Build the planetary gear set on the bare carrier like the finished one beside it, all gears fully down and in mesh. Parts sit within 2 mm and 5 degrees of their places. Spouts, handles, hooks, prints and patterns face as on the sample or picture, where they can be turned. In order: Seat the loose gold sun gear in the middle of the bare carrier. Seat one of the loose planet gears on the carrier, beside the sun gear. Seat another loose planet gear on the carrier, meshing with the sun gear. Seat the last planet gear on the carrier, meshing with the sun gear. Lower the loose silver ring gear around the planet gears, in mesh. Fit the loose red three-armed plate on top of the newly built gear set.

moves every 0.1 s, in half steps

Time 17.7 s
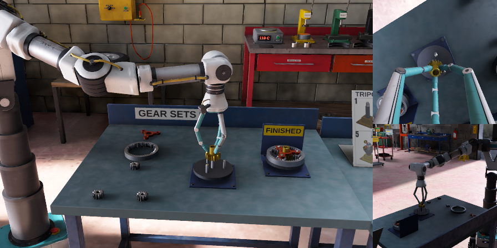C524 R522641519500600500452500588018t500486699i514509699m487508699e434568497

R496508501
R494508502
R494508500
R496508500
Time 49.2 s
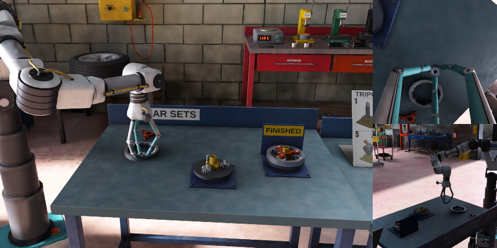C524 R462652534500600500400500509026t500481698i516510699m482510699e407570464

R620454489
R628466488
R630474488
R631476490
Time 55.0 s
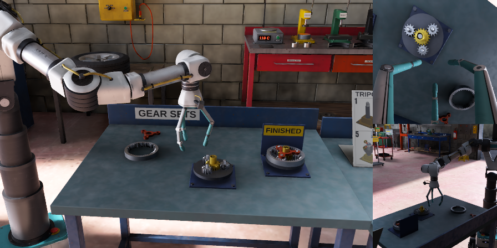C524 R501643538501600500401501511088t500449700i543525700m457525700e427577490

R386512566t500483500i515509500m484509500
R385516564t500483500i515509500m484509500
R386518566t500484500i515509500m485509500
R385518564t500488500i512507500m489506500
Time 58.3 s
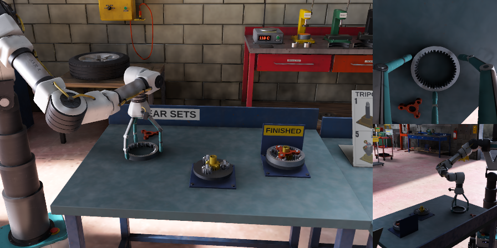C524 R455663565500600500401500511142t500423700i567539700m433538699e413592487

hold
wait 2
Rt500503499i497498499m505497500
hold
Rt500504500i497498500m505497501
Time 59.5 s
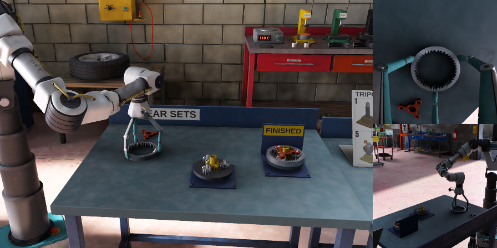C524 R455663565500600500401500511128t500431699i562536699m439535699e413592487

Rt500528499i463479498m537478498
R498488501i463479499
R499472498
R508450493t500526500
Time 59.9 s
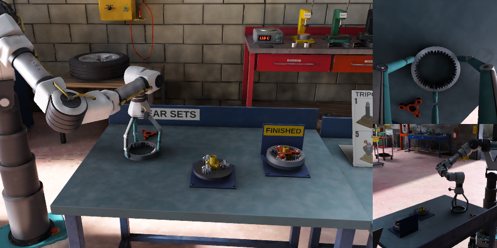C524 R455662565500600500401500511126t500433699i561536699m440535699e414592486

R522426485
R543414471
R567414456500498500500
R585428441
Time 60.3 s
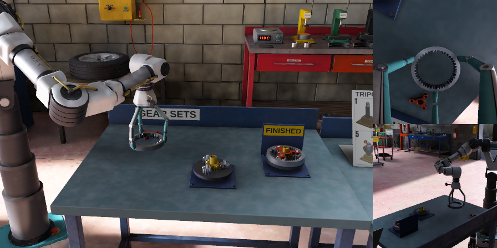C524 R464649560500600500401500510126t500433699i561536699m440535699e417586484

R599446433500498500500
R606458428500498500500
R607466428
R607470426499498498500
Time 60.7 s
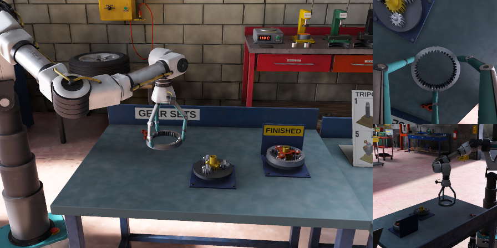C524 R482643547499600500400499509126t500433699i561536699m440535699e420579483

R607472426499498498500e522480513
R607470426
R607470428499498498500
R606474428
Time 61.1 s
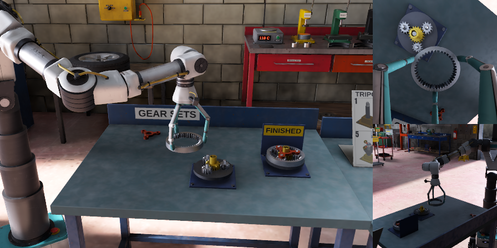C524 R501639535499600500400499508126t500433699i561536699m440535699e425576486

R605480427499498498500m537479498
R600492431
R588510439499498498500
R566528454
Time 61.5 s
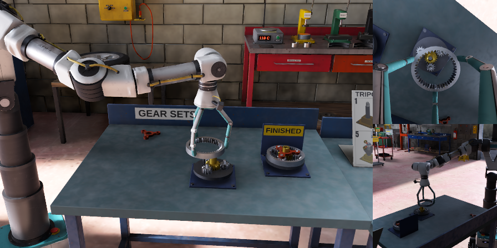C524 R518640523499600501400499507126t500433699i561536699m440535700e432571494

R542538469
R522536483499498496500
R506528493
R499514498
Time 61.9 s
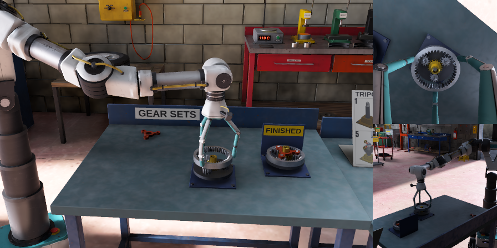C524 R523647520500600501400500506126t500433699i561536699m440535700e434570499

R496504500
R496498501
Ri463479499m538479498
hold
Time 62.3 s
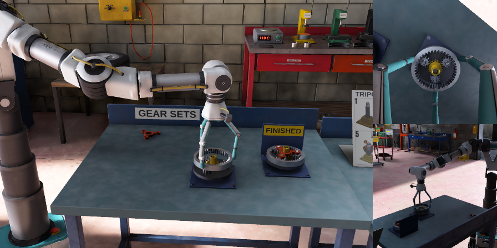C524 R523648520500600500400500506126t500433699i561536699m440536700e434571499

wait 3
R494490500
R492490501
Ri462480499m537479498
hold
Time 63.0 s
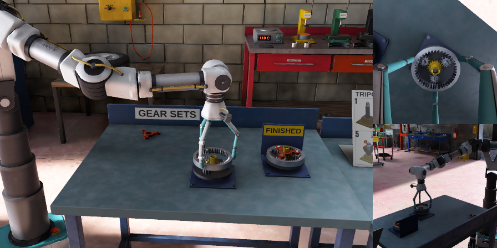C524 R522648520500600500400500506126t500433699i561537699m440536699e434571499

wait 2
R496492501
R498494501
R499498503
R499502503
R496504501
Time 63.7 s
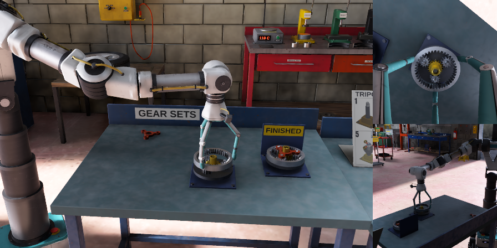C524 R523649520500600500400500506126t500433699i561537699m440536699e434571499

R496504501
R494504500m537480498
R494504502
R494504502
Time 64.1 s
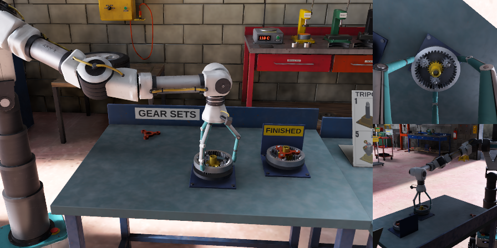C524 R523651520500600500400500506126t500433699i561537699m440536699e434571500

R494504502
R496506500
R496506500
R496504500
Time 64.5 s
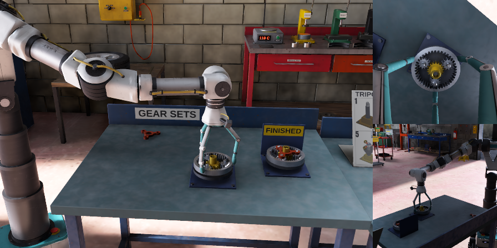C524 R523653520500600500400500506126t500433699i561537699m440536699e434572501

R494504502
R494502502
hold
hold
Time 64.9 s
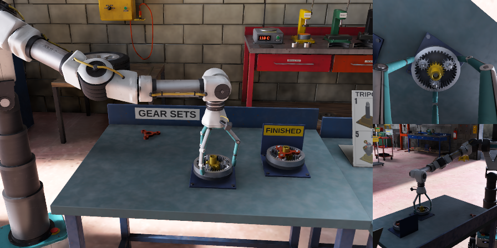C524 R523655520500600500400500506126t500433699i561537699m440536699e434572501

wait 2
R496496500t500513501i481490501m519490501
R496494500t500501500i500500501m500500501
R496492500t500499500i501500500m499500500
R496488500t500498500i501500500m499501500
R496476500t500498500i501500500m499500500
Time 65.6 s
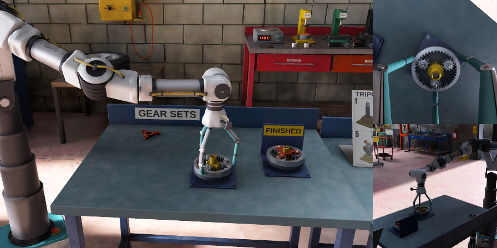C524 R523654520500600500400500506131t500431699i563538700m437537700e434572501

R494462502t500497500i502501500m499501500
R494446502t500492500i506503500m494503500
R494438502i505502500m496502500
R496440500i502500500m498500500
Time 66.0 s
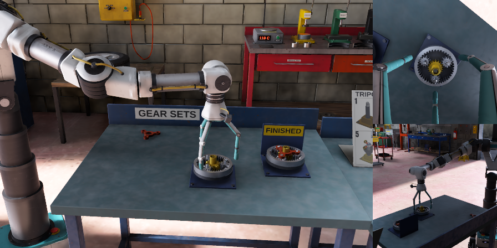C524 R523647520500600500400500506143t500424699i568540700m433540700e434570499

R496452501i499498500
R496468501
R496484501
hold
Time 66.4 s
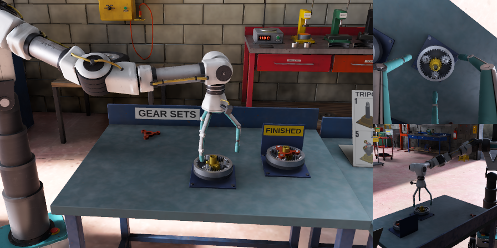C524 R523641520500600500400500506142t500423699i567539700m433539700e435568498

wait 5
R496498501
hold
hold
hold
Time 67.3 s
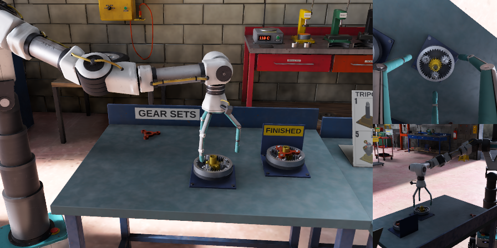C524 R523641520500600500400500506142t500423699i567539700m433539700e435568498

R487498516500504500500t500503500i498499500m502499500
R475500531500510500500t500509500i493496500m507496500
R458504552500516500500t500513500i490494500m510494500e486530497
R445506570500520500500t500513500i490494500m510494500
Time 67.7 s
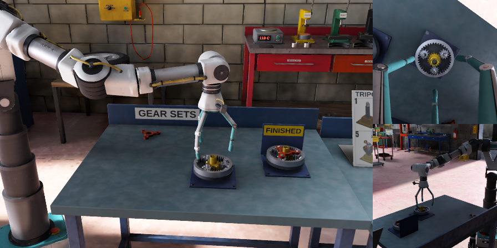C524 R519642525500600500401500512122t500434699i559534700m441534700e433570497

R431510590500522500500t500513500i490494500m510494500
R423512603500524500500t500513500i489494500m510494500
R417512610500524500500t500512500i489494500m510494500
R415512611500524500500t500512500i489494500m510494500
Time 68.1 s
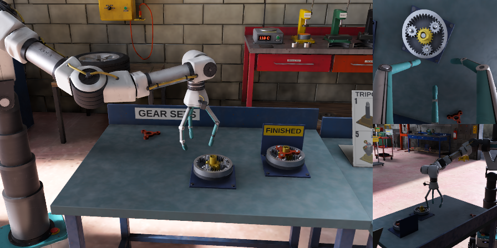C524 R507645542501600500403501526091t500450699i546526699m454526700e430577496

R414512611501522502500t500512500i490494500m510494500
R414514611501522502500t500512500i490494500m510494500e490544529
R416514613501524502500t500510500i490494500m511494500
R415514611500524500500t500505500i491495500m509495500
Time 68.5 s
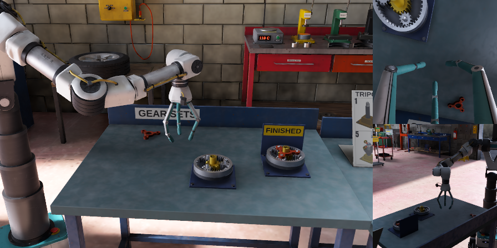C524 R493647561500600500408500538062t500465699i533519700m467519700e428584500

R417512610500524500500t500503500i496498500m505498500
R415514611500524500500t500503500i497499500m503499500
R416514613501524502500t500509499i490495498m510494498
R416514613501524502500t500502499i496498499m504497499e501524553
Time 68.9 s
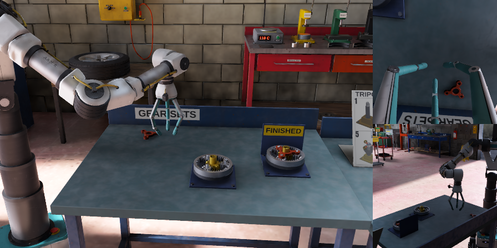C524 R479650580500600499414501551045t500472699i525515699m475514699e427591508

R415512611501522502500t500497500i501500500m499500500e503518554
R417514610500522500500m495503501e509508552
R423516602500524500500e503514554
R432518592502524499500e499518554
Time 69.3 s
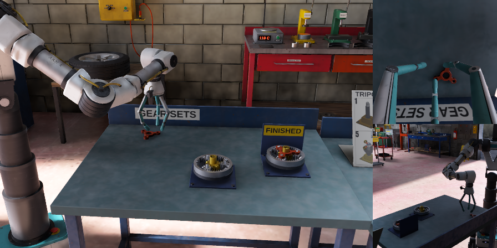C524 R466653598500600499422501562053t500467699i528516699m472516699e428593518

R446518572502522499500
R458520552500518500500
R472518534500514500500
R482516520
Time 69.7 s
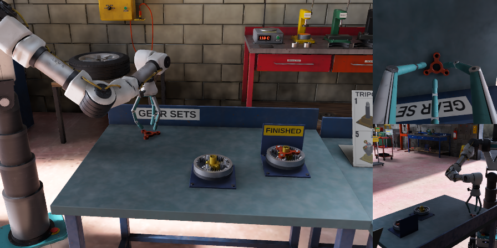C524 R459657607500600499429501570053t500467699i528516699m472516699e426597525

hold
R495504504
hold
hold
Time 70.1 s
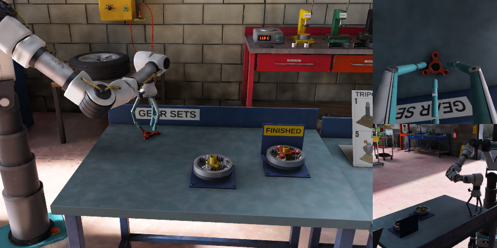C524 R459658608500600500429500571053t500467699i528516699m472516699e426597526

R496498501
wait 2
R497510499
R497524499
R497534499
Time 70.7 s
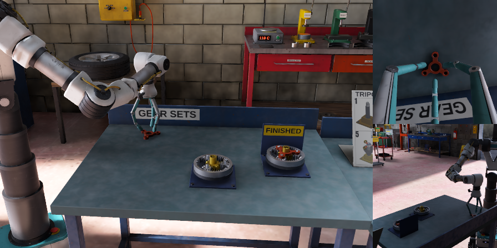C524 R459660608500600500429500571053t500467699i528516699m472516699e425598526

R498532501
R496524501
R496516501
R496508501
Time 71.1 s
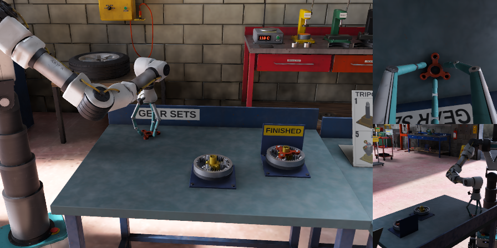C524 R459664608500600500429500571053t500467699i528516699m472516699e424599526

hold
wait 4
R499500498
hold
Rm499500500
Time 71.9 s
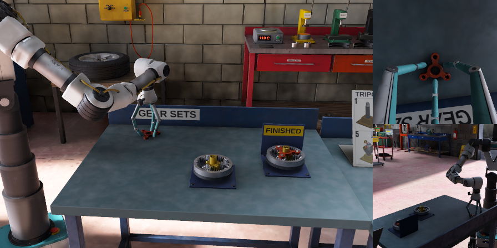C524 R459665608500600500429500571053t500467699i528516699m472517699e424599526

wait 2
R498498501500500500500t500504500i497498500m503497500
hold
Rt500504500i497498500m504498500
Rt500504500i497498500m504498500
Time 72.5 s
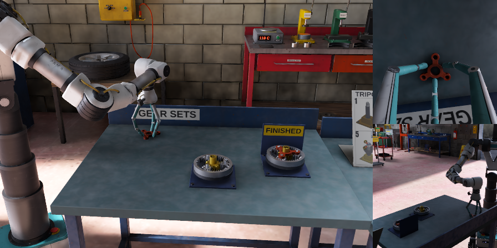C524 R459665608500600500429500571047t500471699i526515699m474515699e424599526

Rt500504500i497498500m504498500
Rt500504500i497498500m504498500
Rt500504500i501500500m499500500
Rt500503499i496498499m504497499
Rt500507498i489494497m511493497
Rt500512496i482490494m518490494
R498490501i482490495m518490495
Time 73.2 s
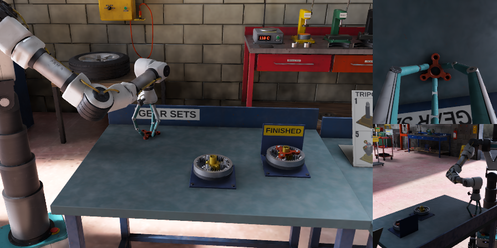C524 R459665608500600500429500571039t500476699i523513699m477513699e424599526

R499476498
R508454488500502500500
R519436471500504500500
R536428448500506500500m518491494
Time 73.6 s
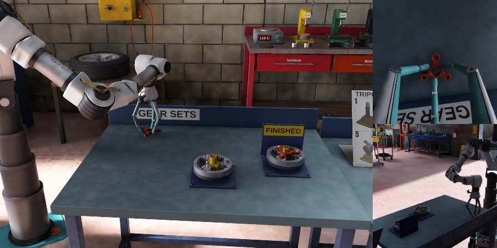C524 R460660606500600500430500571038t500476698i523513699m477513699e425598524

R551432425500508500500
R564446410500510500500
R571460399500512500500
R573470394500512500500
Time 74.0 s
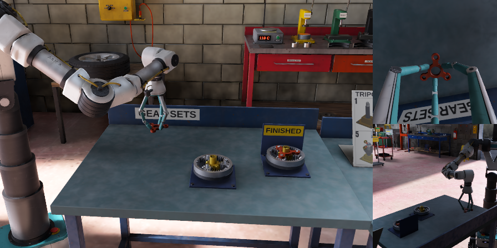C524 R470650592500600500434500575038t500476698i523513699m477513699e428592514

R575474393500512500500e501472440
R573478394498510501500
R576478395498512501500
R576478395499512498500
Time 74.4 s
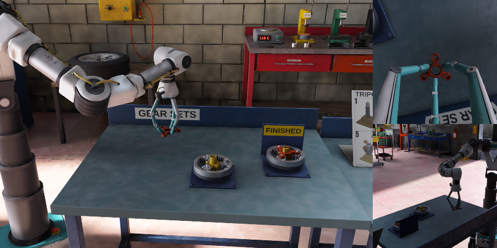C524 R483647574499600500439500579038t500476698i523513699m477513699e428587504

R575476393499512498500i482492494m518492494
R573476394499512498500
R573476394499510498500
R576478395499510498500
